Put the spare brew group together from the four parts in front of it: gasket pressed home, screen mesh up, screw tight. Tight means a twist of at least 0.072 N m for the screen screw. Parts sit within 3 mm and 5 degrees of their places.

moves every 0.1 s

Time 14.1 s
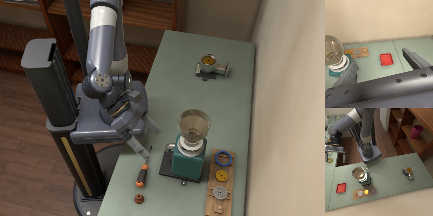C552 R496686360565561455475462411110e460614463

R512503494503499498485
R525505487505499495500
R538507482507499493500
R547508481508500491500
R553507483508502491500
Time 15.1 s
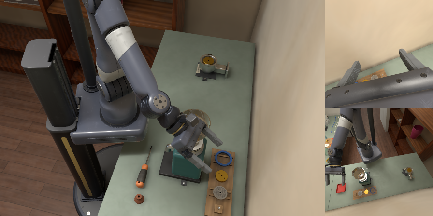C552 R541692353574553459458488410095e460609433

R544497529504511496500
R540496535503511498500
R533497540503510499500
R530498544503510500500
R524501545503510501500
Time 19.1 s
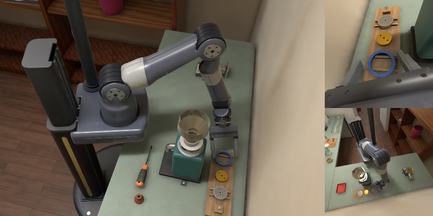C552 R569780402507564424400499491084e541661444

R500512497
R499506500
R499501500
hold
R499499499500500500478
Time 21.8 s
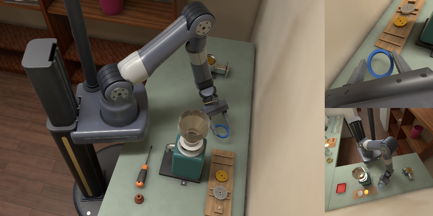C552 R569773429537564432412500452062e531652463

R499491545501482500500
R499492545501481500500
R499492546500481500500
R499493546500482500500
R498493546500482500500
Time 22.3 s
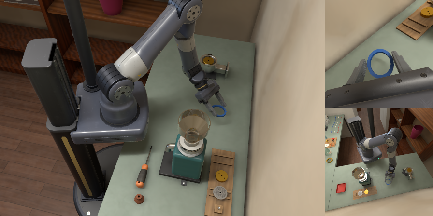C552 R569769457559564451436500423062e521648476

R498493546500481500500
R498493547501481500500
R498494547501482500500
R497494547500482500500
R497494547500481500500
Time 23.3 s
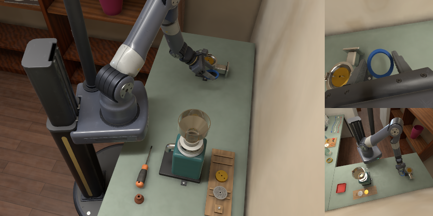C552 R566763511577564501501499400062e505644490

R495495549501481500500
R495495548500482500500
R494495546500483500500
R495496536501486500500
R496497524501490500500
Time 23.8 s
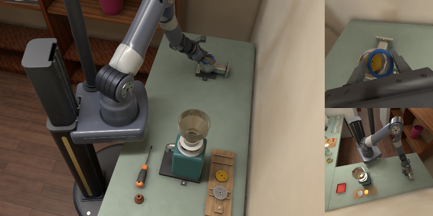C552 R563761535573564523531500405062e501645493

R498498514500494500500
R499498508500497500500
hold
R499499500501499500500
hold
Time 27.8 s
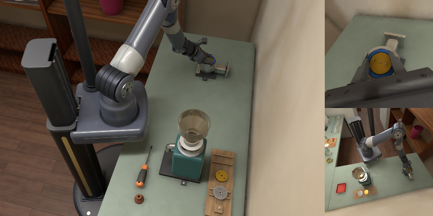C552 R566769542573563527535500406049e504654499

R499513498
hold
R499513499
hold
hold
R499501498
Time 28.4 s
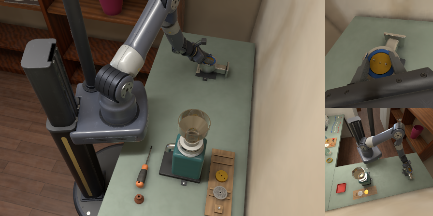C552 R566769542574562528535500406049e504654499

R499490496498500503500
R502482483499506502500
R503480468500512501523
R504486456500516500500
R504492452500518500500
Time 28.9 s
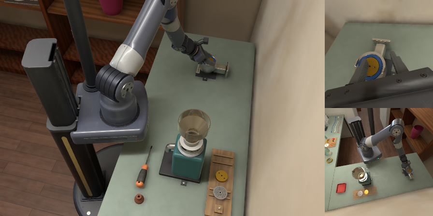C552 R567762530575564516520500402059e503646494

R504495450500519500500
R505497449500519500500
R504499450500518500500
R503501450500519499500
R503501450499519499500
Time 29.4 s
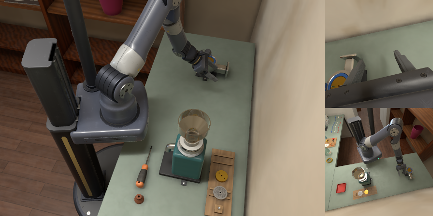C552 R570761503576564489486500401072e506643488

R502502450499519500500
R502503451500519500500
R501504452500519500500
R501504451500519500500
R500504452500518500500
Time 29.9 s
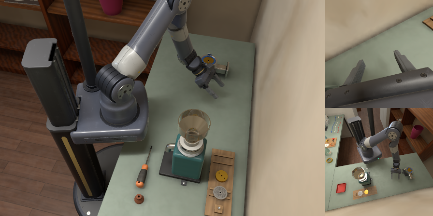C552 R571763476567564463452500412072e513644482

R500505452499519500500
R500505452499519499500
R499505453500518499500
R498506453500519500500
R498506453500519500500
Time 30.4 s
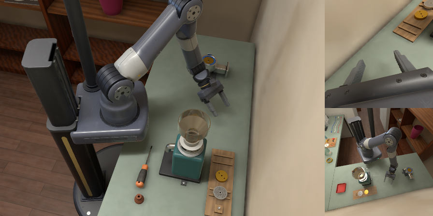C552 R571766453553563444427500432072e522647473

R498506453500518500500
R498506454500518500500
R497506454499519500500
R496506454499519500500
R496506454500518500500
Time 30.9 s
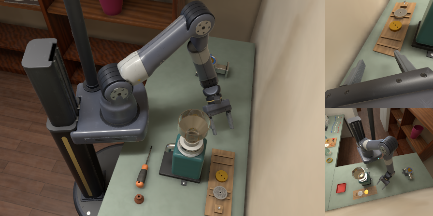C552 R570770425527563427406500465072e532651460

R496506455500518500500
R496506455500519500500
R495506455500519500500
R494506456499518500500
R494506457499518499500
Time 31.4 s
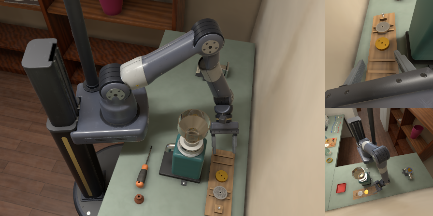C552 R567774400500563422400500500072e539657443

R494506459500517499500
R496504468500513500500
R497502478500509500500
R498501489
R498500497499501500500
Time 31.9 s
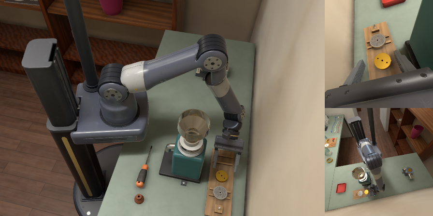C552 R566776385484563424402500521072e541661431

hold
R499499500500500500500
hold
R499501499500500500487
R498506496
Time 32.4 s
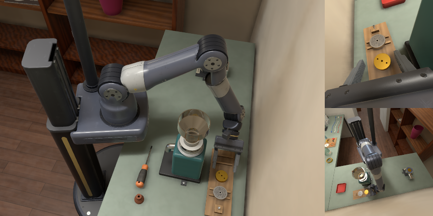C552 R565777385483563424402500521069e541662431

R497512492
R497515491
R498515493
R498513497
R499510499
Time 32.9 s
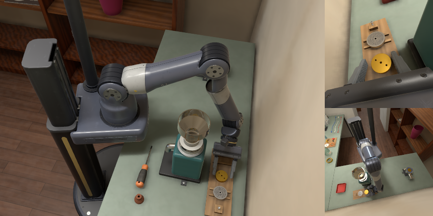C552 R564784381483563424402500522059e544668429

R499505500
R499501500
hold
R499499500500500500487
hold
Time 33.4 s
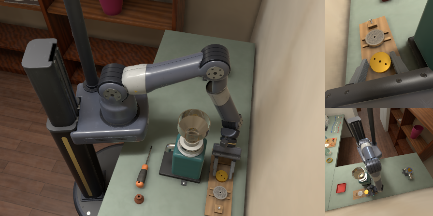C552 R564786381483563424402500521051e544669428

hold
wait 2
R499493500
R499487500
R500484500
R499486500
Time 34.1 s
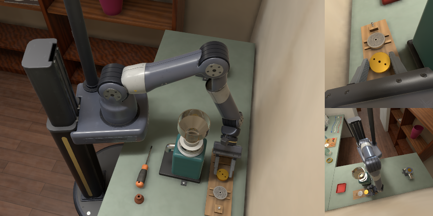C552 R564781381483563424402500521050e543665429

R499491500
hold
hold
hold
R502497511500495500500
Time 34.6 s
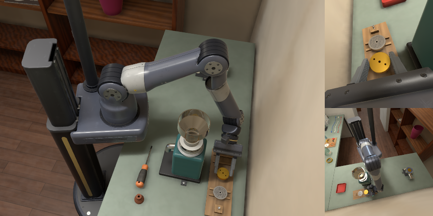C552 R564779382483563424402500521050e542664429

R504494523500490500500
R506491534500486499500
R507490541500483499500
R507490545500481500500
R506490545500481500500
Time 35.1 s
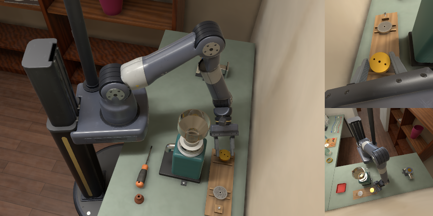C552 R569775403508563422401500490050e539658444

R504491544500482500500
R504491544500482500500
R504490545500481500500
R503490545500481500500
R502490545501481500500
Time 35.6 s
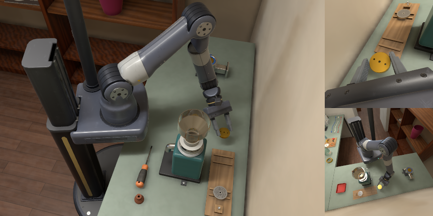C552 R571771426532562429409500459050e532652460

R501490546501481500500
R500490546500481500500
R501491545500481500500
R501490546500480500500
R500490547500481500500
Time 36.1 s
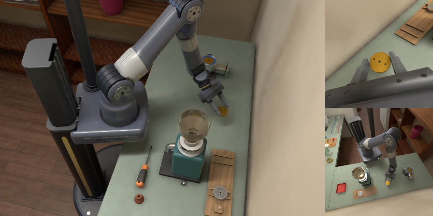C552 R572765454557563447432500426050e521646473

R499491547500481500500
R499491547500481500500
R499492547500481500500
R498492548501481500500
R498493548501481500500
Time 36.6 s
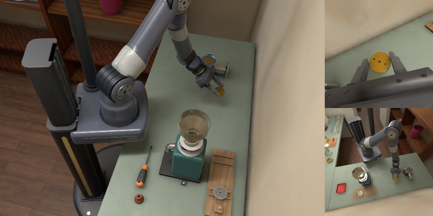C552 R571761478571563468459500409050e512643481

R497494549500481500500
R497495549500480500500
R496495549501480500500
R496497548501481500500
R495498550500481500500
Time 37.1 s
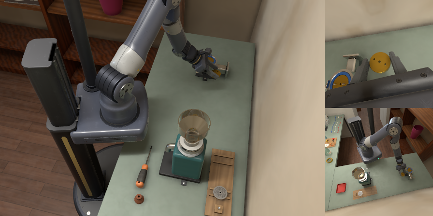C552 R570759509578563499498500400050e505642487

R495501550500481500500
R495502549500481500500
R494504548500480500500
R494505545501482500500
R495506536501486500500
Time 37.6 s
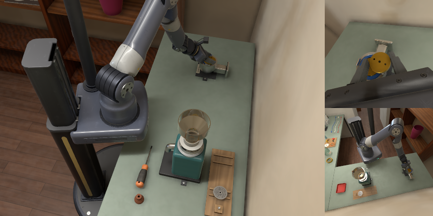C552 R567761533574563523530499405050e503646493

R497505527501489500500
R498503515501493500500
R498501507500496500500
R499499503
hold
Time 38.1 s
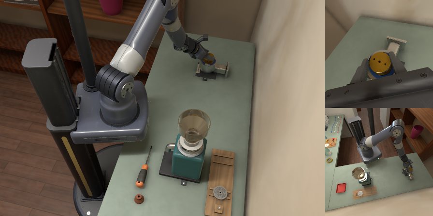C552 R566763542571563532541500409050e503648495

hold
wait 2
R500501499
R500504499
R500506499
R499507499
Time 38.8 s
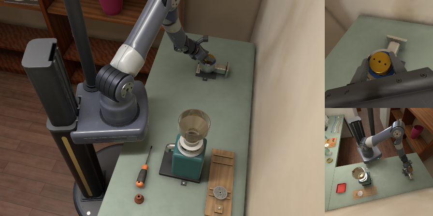C552 R566766542571563532541500409050e504650496

R499507499
R499508499
hold
hold
R499501499500500500510
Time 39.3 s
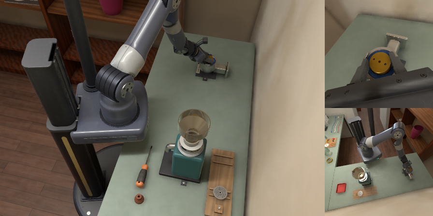C552 R566768542571563532541500409050e505652497

R499501499500500500507
hold
R500499499
R500497498
R500488494501502500500
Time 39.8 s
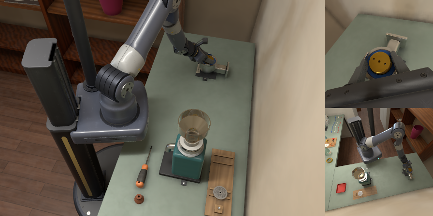C552 R566768542571563532541499409057e505652497

R501480487501504500520
R503482471500510500500
R505489456500516499500
R506493448500518499500
R506496446500519499500
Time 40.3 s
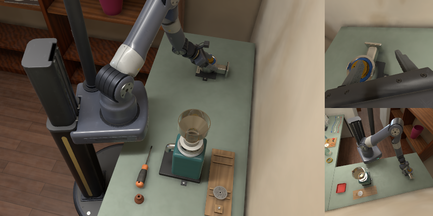C552 R568761524576562517521500402077e504645491

R506497446500519499500
R505499446500519499500
R505501446500519499500
R504502446499519500500
R504502445499519500500
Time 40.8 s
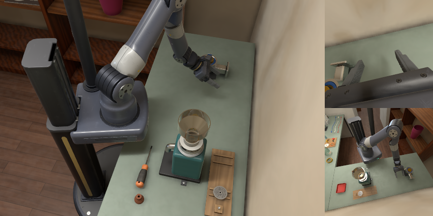C552 R571761495578562489486500401077e509643485

R503502446500519499500
R502504446500519499500
R502504446499519499500
R502504446499519499500
R502505446500519500500
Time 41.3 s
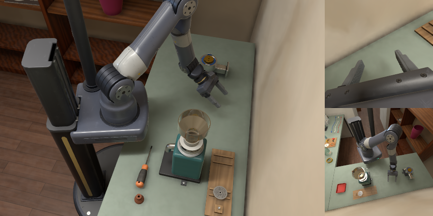C552 R573764463569560460449500414077e517645478

R502505448500519500500
R501505447499519499500
R501504448499519499500
R501505447499519500500
R500505448499519500500
